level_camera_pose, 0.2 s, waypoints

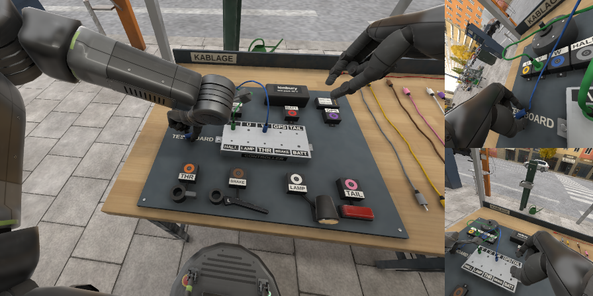R 192 184 260, -42 91 5, 12 0 99, 10, tips 15 29 124, 15 65 125, 6 43 74, -10 40 66, -22 39 60. L -105 392 327, -20 98 -7, 57 6 -82, 10, tips 14 -29 124, 15 -64 125, 6 -43 74, -10 -40 66, -22 -39 60. Base. Camera 421, -2 82 57, 100 2 0
R548546315458591505512500599010t500500500i500500500m500500500r500500500l500500500 L474598332480598493557506418010t500500500i500500500m500500500r500500500l500500500 B500500500

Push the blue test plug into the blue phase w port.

R548546315458591505511500599011r500501499 L474598332480598493557506418001t501494500i500505500m500500501r501500500l501500500 B501499500
